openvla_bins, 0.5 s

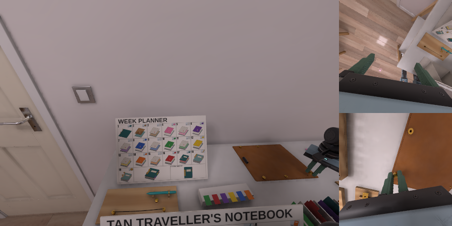R 667 275 587, -1 87 50, -55 -42 72, 13. L -435 121 224, 0 87 49, 95 -15 27, 110. Base. Camera 565, 0 -87 -49

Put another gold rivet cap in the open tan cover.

131 135 135 128 128 128 0 128 128 128 128 128 128 255 128 128 128
